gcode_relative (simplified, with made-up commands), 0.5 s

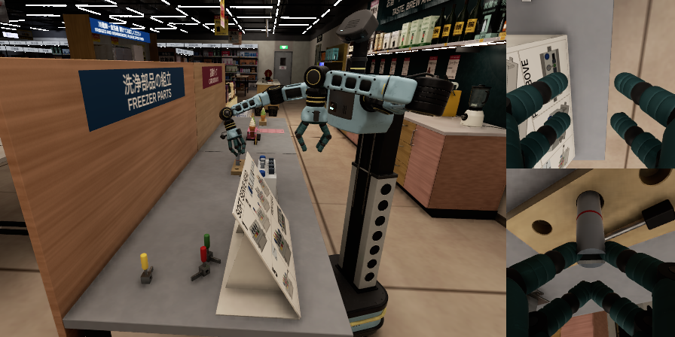R 484 -354 919, -29 30 -91, -73 -69 1, 12, tips 18 -13 129, 19 14 130, -19 5 130, -19 -5 130. L 379 281 1122, 0 0 -100, -95 31 0, 35, tips 19 26 131, 19 -25 131, -19 -25 131, -19 25 131. Base. Camera 806 1121 1375, -25 -91 -34, -97 26 2

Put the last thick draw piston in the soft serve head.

T1 G91 G1 X3.7 Y21.9 Z53.3 A0.0 B0.1 C-4.0 S0.0
T1 M100 (thumb) 0.0 -0.2 1.0
T2 G91 G1 X0.0 Y0.0 Z0.0 A0.0 B0.0 C0.0 S34.4
